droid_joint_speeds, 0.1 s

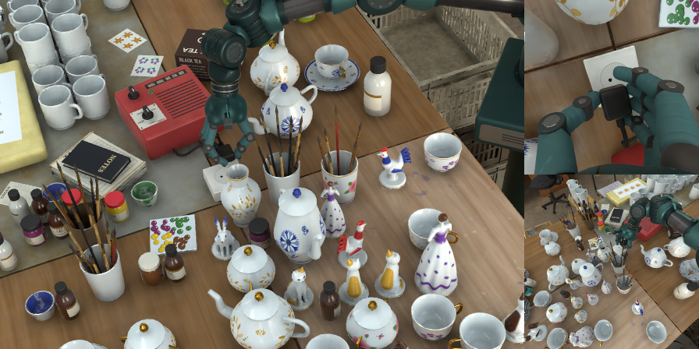R joints -32 65 44 -36 60 34, 625 524 832, -7 30 -95, 86 50 10, 31, tips 0 -22 142, 35 10 143, 12 25 147, -12 29 147, -35 15 145. Camera -104 1698 2201, 33 -60 -72, -91 -41 -8

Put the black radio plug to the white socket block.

[-0.02, 0.22, -0.46, -0.41, 0.15, 0.39, 0.88, 0.000, 0.000, 0.000, 0.000, 0.000, 0.000, 0.000, 0.000, 0.000, 0.000, 0.000, 0.000, 0.000, 0.000, 0.000]
